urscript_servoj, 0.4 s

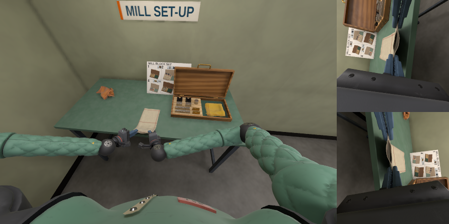R joints 54 23 -105 121 -21 -78 7, 551 159 917, 82 42 -39, 41 6 91, 3. L joints 64 72 -117 130 -46 -36 27, 556 256 917, 77 -50 -39, -40 10 -91, 3. Torso joints 827. Base. Head 3 47. Camera 140 9 1586, 68 3 -74, 5 -100 0
servoj([0.9399, 0.3930, -1.8300, 2.1199, -0.3723, -1.3527, 0.1292]) # right
rq_move(249) # right
servoj([1.1221, 1.2630, -2.0361, 2.2775, -0.8009, -0.6302, 0.4761]) # left
rq_move(249) # left
set_torso([0.827])
set_base([0.000, 0.000, 0.0000])
set_head([0.0536, 0.8211])

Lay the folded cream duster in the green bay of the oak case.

servoj([1.0034, 0.4101, -1.7425, 2.1695, -0.0910, -1.3283, 0.0983]) # right
rq_move(255) # right
servoj([1.3457, 1.2800, -2.1230, 2.3266, -0.3462, -0.5270, 0.2516]) # left
rq_move(255) # left
set_base([0.000, 0.000, 0.0003])
set_head([0.0566, 0.8183])
